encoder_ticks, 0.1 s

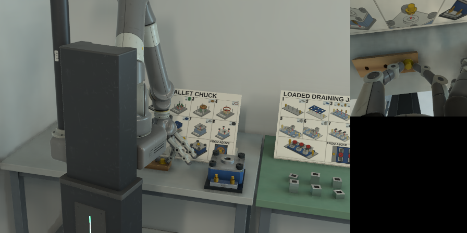R joints -32 30 -25 145 46 15 43, 366 29 795, 1 -4 -100, 7 -100 4, 21, tips 0 -23 176, 30 124 157, 0 21 178, -30 124 157. Torso joints 742. Base. Camera -1125 -732 1575, 85 41 -34, 44 -90 3
1687,2385,1765,3694,2576,2213,2536,21,0,-23,176,30,124,157,0,21,178,-30,124,157,742,0,0,2048

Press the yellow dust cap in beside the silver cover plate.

1686,2385,1764,3694,2576,2214,2536,12,0,-20,176,30,124,157,0,15,178,-30,124,157,742,0,0,2048
